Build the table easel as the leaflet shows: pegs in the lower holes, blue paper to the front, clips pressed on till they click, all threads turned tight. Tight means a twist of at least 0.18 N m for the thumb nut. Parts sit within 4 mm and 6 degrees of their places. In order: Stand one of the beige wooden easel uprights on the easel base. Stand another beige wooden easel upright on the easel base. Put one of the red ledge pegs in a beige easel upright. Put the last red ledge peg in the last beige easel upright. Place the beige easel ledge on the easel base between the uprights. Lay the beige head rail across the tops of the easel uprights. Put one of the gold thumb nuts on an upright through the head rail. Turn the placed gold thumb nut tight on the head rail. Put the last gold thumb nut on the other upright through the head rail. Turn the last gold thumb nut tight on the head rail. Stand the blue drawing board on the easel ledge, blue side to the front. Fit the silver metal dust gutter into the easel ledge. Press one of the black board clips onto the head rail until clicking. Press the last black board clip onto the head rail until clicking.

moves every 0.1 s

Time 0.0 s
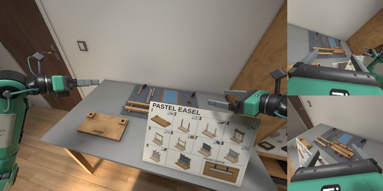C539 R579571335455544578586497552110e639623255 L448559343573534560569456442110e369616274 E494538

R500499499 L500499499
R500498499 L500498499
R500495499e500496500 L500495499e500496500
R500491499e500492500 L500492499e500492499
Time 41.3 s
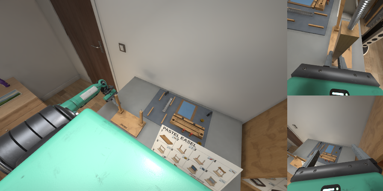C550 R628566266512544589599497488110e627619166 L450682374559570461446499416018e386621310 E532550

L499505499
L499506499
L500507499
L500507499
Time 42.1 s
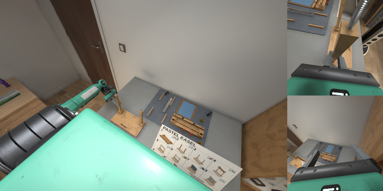C550 R628566267512544589599498488110e626619167 L449682375560570461446499416018e387621312 E532550

L500495499500500500500
L500492499
L499492498
hold
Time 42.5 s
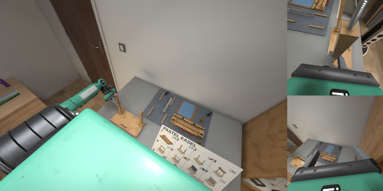C550 R628566266512544589599497488110e627619166 L450680374560570461446499416018e386620310 E532550

hold
hold
hold
L499500500
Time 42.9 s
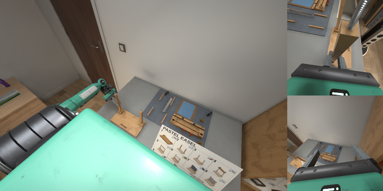C550 R628566266512544589599497488110e627619166 L449680374560570461446499416018e386620311 E532550

L499501499501500500500
L499502499
L499502499
L500501500
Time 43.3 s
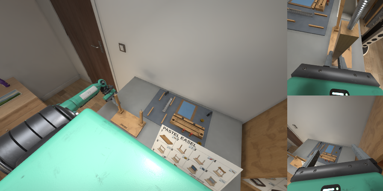C550 R628566266512544589599497488110e627619166 L449681374560570461446499416018e386620311 E532550

hold
hold
hold
hold
L499499499
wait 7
L500499498
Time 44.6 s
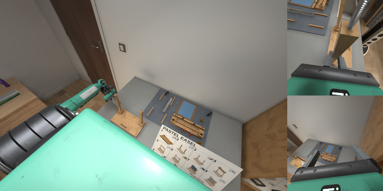C550 R628566266512544589599497488110e627619166 L449681374560570461446499416018e386620311 E532550

hold
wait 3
L499499500
hold
hold
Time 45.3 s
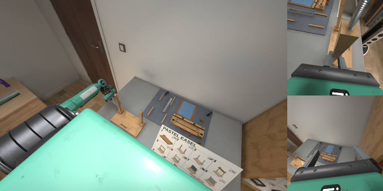C550 R628566266512544589599497488110e627619166 L449681374560570461446499416018e386620311 E532550

L500499500
hold
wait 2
L500500499
L500501499
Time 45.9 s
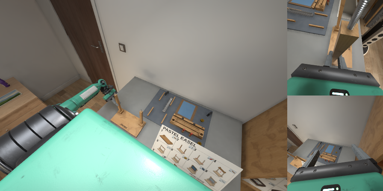C550 R628566266512544589599497488110e627619166 L449682375560570461446499416018e386620311 E532550

L500504499
L500506498
L500505498
L500503499
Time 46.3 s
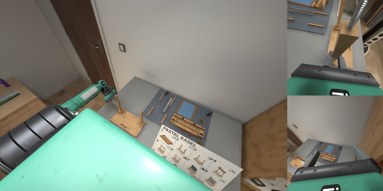C550 R628566266512544589599497488110e627619166 L449684374560570461446499416018e387621311 E532550

hold
hold
hold
L499503499
L500507499
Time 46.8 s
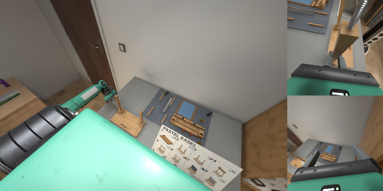C550 R628566266512544589599497488110e627619166 L449685374560570461446499416018e388621311 E532550

L500511499
L500513499
L500510499
L500506499
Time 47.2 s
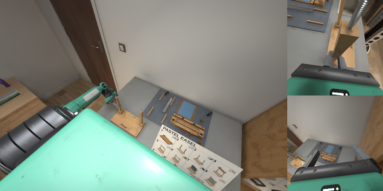C550 R628566266512544589599497488110e627619166 L449690374560570461446499416018e390623311 E532550

hold
hold
hold
L499500499500500501520
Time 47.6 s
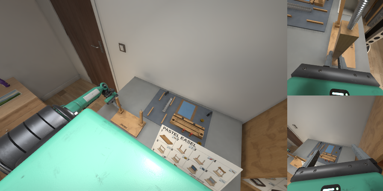C550 R628566266512544589599497488110e627619166 L449691374560570461446499416021e390623312 E532550

hold
L500499499
hold
L499498500
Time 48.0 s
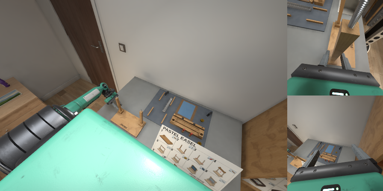C550 R628566266512544589599498488110e627619166 L449691374559570461446499416038e390623312 E532550

L497496501
L494492503e500499500
L490488505
L486485508
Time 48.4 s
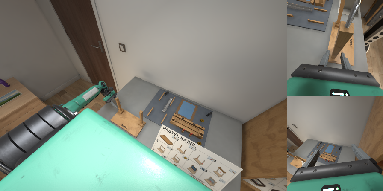C550 R628566266512544589599497488110e626619166 L446687377559570461446499416038e389623312 E532550

L480483512501501500500
L477482518501503500500
L478482523500505500500
L485484525500505500500
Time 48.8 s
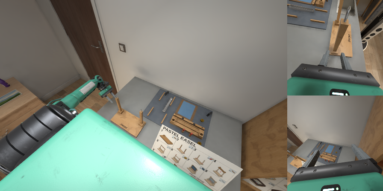C550 R628566267512544589599497488110e627619166 L437680385557571459442499418038e389617319 E532550

L494486524501505500500
L502489518501504501500
L506493510500503501500
L506497503
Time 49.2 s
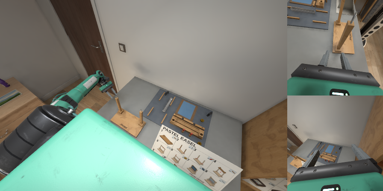C550 R628566266512544589599497488110e626619166 L438677392555571456438499422038e395615327 E532550

L503498500
L501499499
hold
hold
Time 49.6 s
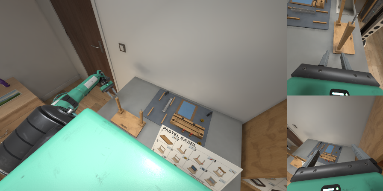C550 R628566266512544589599497488110e626619166 L438677393555571456438499422038e396615327 E532550

hold
hold
B500500496
B500500486
B500500472
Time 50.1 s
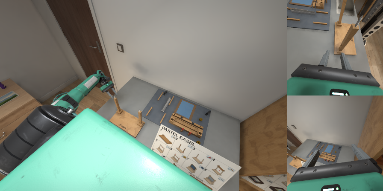C550 R628566266512544589599497488110e627619168 L438677392555571456438499422038e395615326 E532550

B500500459
B500499447
B500499437
B500500430
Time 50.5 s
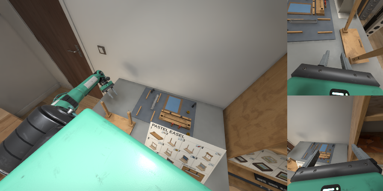C550 R628566266512544589599497488110e628619170 L438677392555571456438499422038e393615325 E532550

B500500427
B501499427
B501499431
B500500437
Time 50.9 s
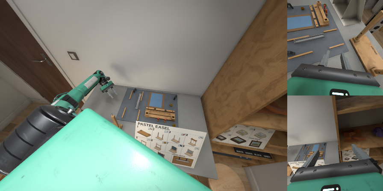C550 R628566266512544589599498488110e627619169 L438677392555571456438499422038e393615325 E532550

B500500446
B500500458
B500500472
B500500487
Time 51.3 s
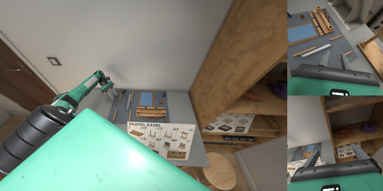C550 R628566266512544589599498488110e626619167 L438677393555571456438499422038e395615327 E532550

hold
hold
hold
hold
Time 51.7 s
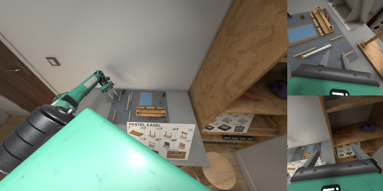C550 R628566266512544589599497488110e626619166 L438677392555571456438499422038e396615327 E532550

L505498499
L511498499500501500500
L522499498500503500500
L532500497500505500500
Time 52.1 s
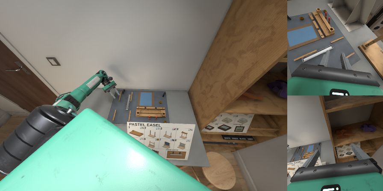C550 R628566266512544589599497488110e627619166 L445677392553571454435499424038e398616328 E532550

L541500496501505500500
L546501493501506500500
L548502491500506500500
L548503489500506500500
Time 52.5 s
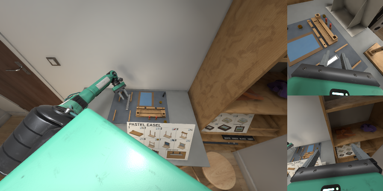C550 R628566266512544589599497488110e626619166 L465678389549571450429499430038e406620331 E532550

L547504488500506500500e527513504
L546505486500506500500e528514503
L546507485500506500500
L546508484501506500500
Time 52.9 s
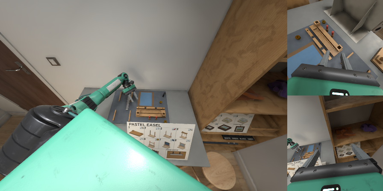C550 R628566266512544589599498488110e626619166 L485681384544571445423499437038e417625332 E532550

L545508483500506499500
L544509481500506499500
L543511480500506500500
L543512479500506500500e533510499
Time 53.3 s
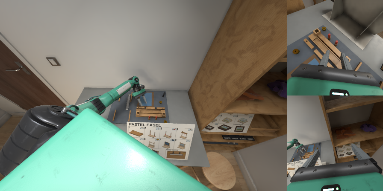C550 R628566266512544589599498488110e626619166 L504686376539571441417499444038e428629333 E532550

L542513478500506499500e534510497
L539515476500506499500e532509497
L533514478500506499500e528506497
L527511482500505500500e524505498
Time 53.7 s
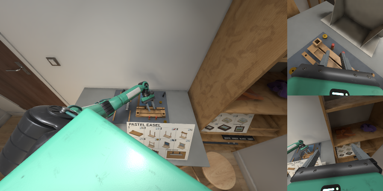C550 R628567266512544589599498488110e626619166 L520692366534570438412500452038e441633332 E532550

L519508487500503500500e517503498
L511505491
L504502496
L500500498
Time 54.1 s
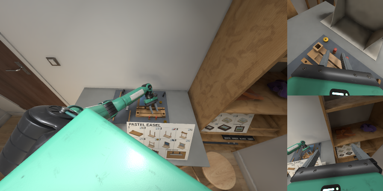C550 R628566266512544589599498488110e626619166 L525694363533570437411500453038e446634331 E532550

hold
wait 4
L498500500
hold
hold
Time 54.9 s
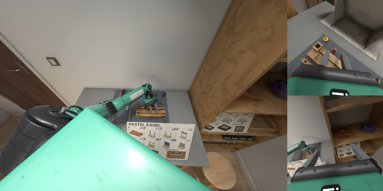C550 R628566266512544589599498488110e626619166 L525694363533570437412500453038e446634331 E532550

hold
Le500496504
Le496491511
Le493486515
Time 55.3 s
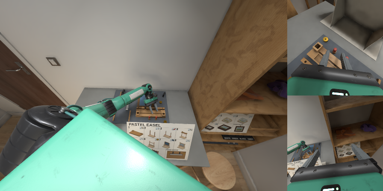C550 R628566266512544589599498488110e626619166 L525694363533570437411500454038e444632333 E532550

Le493485516
Le494484516
L499498500e495484516
Le496484516
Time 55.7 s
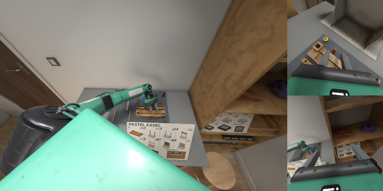C550 R628567266512544589599498488110e626619166 L525694363533570437411499454038e441626339 E532550

L499499500e498488512
hold
hold
hold
L500502497
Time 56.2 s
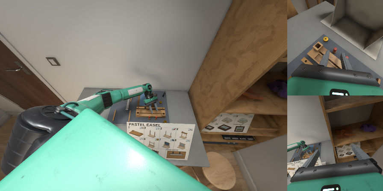C550 R628566266512544589599498488110e626619166 L525694363533570437411500454038e439622342 E532550

L501505496
L502510493500501500500
L503514490
L504516488
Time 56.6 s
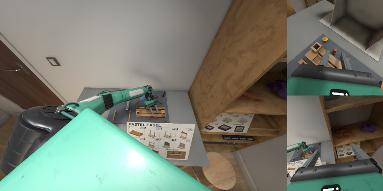C550 R628566266512544589599498488110e626619166 L526698361532570437411499454038e441624341 E532550

L504515488
L504512489
L504510490
L502507494
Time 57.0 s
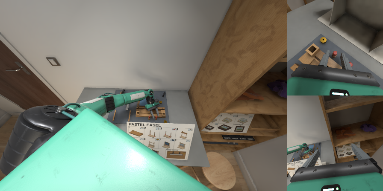C550 R628566266512544589599498488110e626619166 L528704356532570436411499454038e444627338 E532550

L501504496
hold
hold
hold
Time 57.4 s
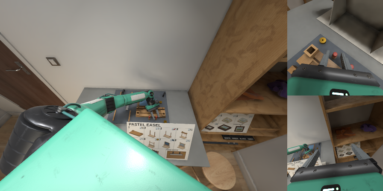C550 R628566266512544589599498488110e626619166 L528705355532570437411499454038e444627338 E532550

L499499500500500499462
hold
hold
hold
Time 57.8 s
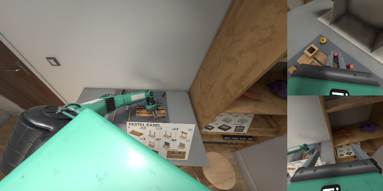C550 R628566266512544589599498488110e626619166 L528705355533570437411500454013e444627338 E532550

L499498499
L499497499
L499495500
L499492500
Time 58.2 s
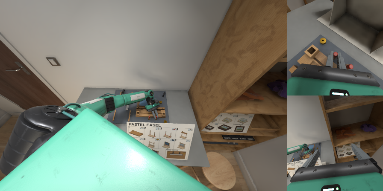C550 R628566266512544589599498488110e626619166 L528705355533570437411500454013e443627338 E532550

L499488499
L499485499
L499481499
L499476499
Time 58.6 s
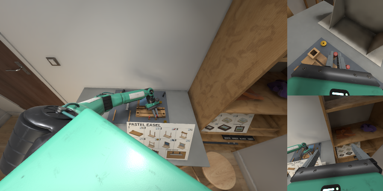C550 R628566266512544589599498488110e626619166 L528697355533570437411500454013e440625339 E532550

L499470499
L498464498
L496459497
L495455496
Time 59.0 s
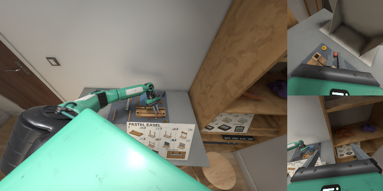C550 R628566266512544589599498488110e626619166 L527681354533570437411500454013e433621342 E532550

L494456495
L493461494
L494471494
L495481496
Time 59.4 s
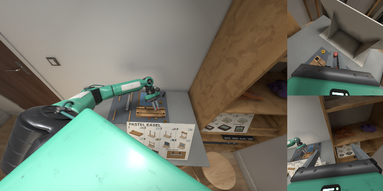C550 R628566266512544589599498488110e626619166 L525667352533570437411500454013e426616344 E532550

L497490497
hold
L499499499
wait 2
B500500503
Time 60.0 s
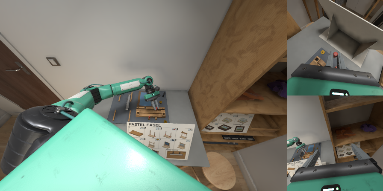C550 R628566266512544589599498488110e626619166 L525665352533570437411500454013e425615344 E532550

L499499500 B500500513
B500500527
B499501542
B499501553
